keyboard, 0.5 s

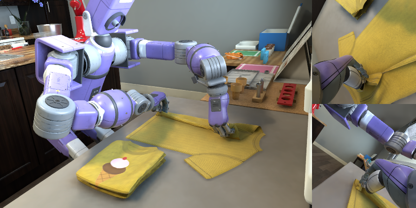R -5 414 984, 26 85 46, 43 -53 73, 0, tips 16 50 120, 22 55 126, 4 54 125, -12 48 122. L 217 408 783, 49 79 36, 35 -56 75, 0, tips 15 -53 119, 24 -58 126, 4 -58 126, -12 -51 122. Base. Camera 442, -2 36 93, 100 5 0

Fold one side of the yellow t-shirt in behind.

R> d1 f3 w2 L> d3 f7 w5 l1
